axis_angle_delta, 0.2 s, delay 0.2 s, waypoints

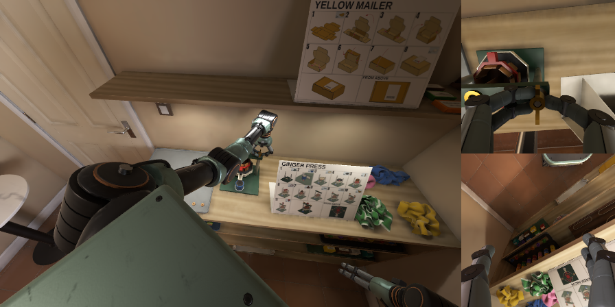R 421 -269 1036, 25 0 -97, 0 100 0, 126, tips 0 -75 146, 12 74 147, -12 74 147. L 643 309 1061, 0 0 -100, 46 -89 0, 11, tips 0 15 129, 12 -12 130, -12 -13 131. Base. Head 41 48. Camera 113 53 1705, 50 44 -74, 66 -75 0

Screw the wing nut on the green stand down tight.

right position: 0.0 0.0 0.0
left position: 0.0 0.0 0.0; rotation: 0.00 0.00 -1.00 46.6; gripper: 0.0; thumb: 0.0 -1.5 -0.9; index: 0.0 1.2 -0.8; middle: 0.0 1.4 -0.7
base: 0.0 0.0 0.0
head: -0.1 0.0
